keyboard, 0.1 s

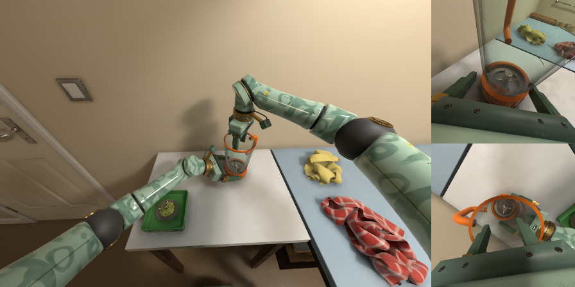R 92 379 416, 1 100 -1, -55 0 -84, 56. L 74 519 409, 84 43 32, 36 0 -93, 110. Base. Camera 549, 0 67 74, 100 0 0

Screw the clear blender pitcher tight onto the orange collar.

R> d1 r19 s2 i1 L> a18 r11 s7 k1 j2
